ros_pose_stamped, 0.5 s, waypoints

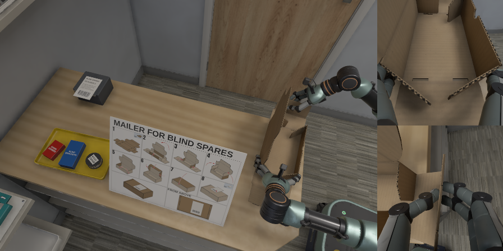R 693 -172 53, 59 25 -77, 19 -97 -17, 0, tips 0 -7 143, 12 9 145, -12 6 143. L 663 113 34, 2 -82 -57, -100 -2 -1, 126, tips 0 79 143, 12 -77 143, -12 -73 145. Base. Camera 806 591 905, 22 -49 -84, -90 -43 1
right_pose: {position: {x: 0.6930, y: -0.1715, z: 0.0528}, orientation: {x: -0.938, y: -0.063, z: -0.322, w: 0.112}}
right_gripper: {position: 0.0000}
right_thumb: {thumb_x: 0.0000, thumb_y: -0.0071, thumb_z: 0.1429}
right_index: {index_x: 0.0115, index_y: 0.0095, index_z: 0.1451}
right_middle: {middle_x: -0.0115, middle_y: 0.0061, middle_z: 0.1433}
left_pose: {position: {x: 0.6625, y: 0.1129, z: 0.0343}, orientation: {x: 0.629, y: -0.622, z: 0.334, w: 0.325}}
left_gripper: {position: 0.1261}
left_thumb: {thumb_x: 0.0000, thumb_y: 0.0791, thumb_z: 0.1431}
left_index: {index_x: 0.0115, index_y: -0.0774, index_z: 0.1434}
left_middle: {middle_x: -0.0115, middle_y: -0.0734, middle_z: 0.1451}
base: {forward: 0.0000, left: 0.0000, turn_left: 0.000}

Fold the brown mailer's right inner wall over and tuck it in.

right_pose: {position: {x: 0.6915, y: -0.1343, z: 0.0936}, orientation: {x: -0.956, y: -0.054, z: -0.267, w: 0.110}}
right_thumb: {thumb_x: 0.0000, thumb_y: 0.0068, thumb_z: 0.1360}
right_index: {index_x: 0.0115, index_y: -0.0011, index_z: 0.1409}
right_middle: {middle_x: -0.0115, middle_y: -0.0086, middle_z: 0.1366}
left_pose: {position: {x: 0.6629, y: 0.1096, z: 0.0339}, orientation: {x: 0.629, y: -0.622, z: 0.334, w: 0.325}}
left_gripper: {position: 0.1229}
left_thumb: {thumb_x: 0.0000, thumb_y: 0.0597, thumb_z: 0.1498}
left_index: {index_x: 0.0115, index_y: -0.0674, index_z: 0.1478}
left_middle: {middle_x: -0.0115, middle_y: -0.0539, middle_z: 0.1497}
